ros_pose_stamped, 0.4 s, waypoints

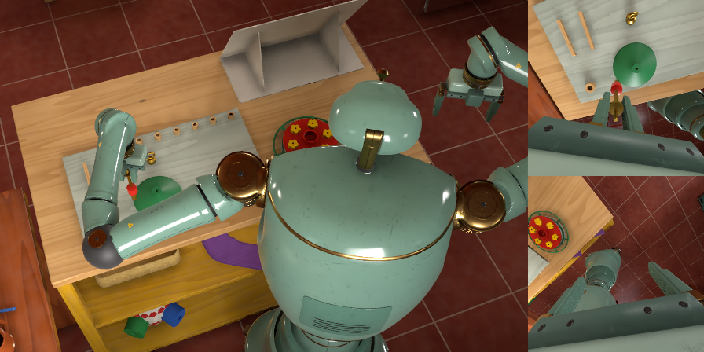R 340 -233 1171, 0 -1 -100, 0 -100 1, 110. L 195 550 954, 0 1 -100, -3 -100 -1, 21. Camera -683 128 2393, 54 5 -84, 12 -99 2
right_pose: {position: {x: 0.3400, y: -0.2330, z: 1.1706}, orientation: {x: 1.000, y: 0.000, z: 0.001, w: 0.003}}
right_gripper: {position: 0.1100}
left_pose: {position: {x: 0.1953, y: 0.5503, z: 0.9540}, orientation: {x: -1.000, y: 0.013, z: -0.001, w: 0.004}}
left_gripper: {position: 0.0208}

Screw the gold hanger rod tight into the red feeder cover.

right_pose: {position: {x: 0.3398, y: -0.2329, z: 1.1701}, orientation: {x: 1.000, y: -0.001, z: 0.001, w: 0.003}}
left_pose: {position: {x: 0.2757, y: 0.4250, z: 0.9533}, orientation: {x: -0.998, y: -0.069, z: -0.003, w: -0.001}}
left_gripper: {position: 0.0000}
